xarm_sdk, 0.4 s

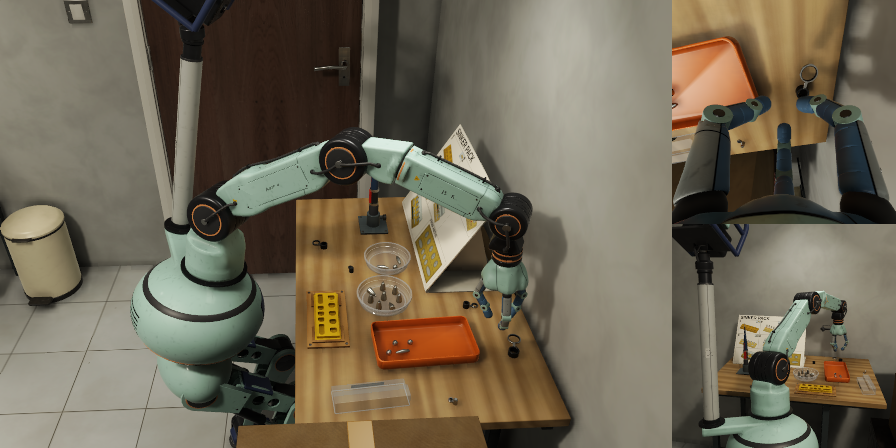R 465 -459 97, 4 -7 -100, 56 -82 8, 33, tips 0 -25 147, 21 12 147, -21 12 147. Base. Camera -214 -1216 987, 30 77 -56, 93 -36 0
arm.set_servo_cartesian([464.7, -459.1, 96.8, 175.2, 0.5, 34.4])
arm.set_gripper_position(200)
arm.move_thumb(0.0, -25.3, 147.1)
arm.move_index(21.3, 12.5, 146.9)
arm.move_middle(-20.8, 12.4, 146.9)
base.move(0.0, 0.0, 0.0)

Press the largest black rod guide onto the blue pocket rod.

arm.set_servo_cartesian([479.8, -475.1, 75.2, 175.5, -0.4, 30.3])
arm.set_gripper_position(213)
arm.move_thumb(0.0, -26.0, 147.1)
arm.move_index(22.5, 13.3, 147.0)
arm.move_middle(-22.0, 13.2, 147.0)
base.move(-0.1, 0.0, 0.0)
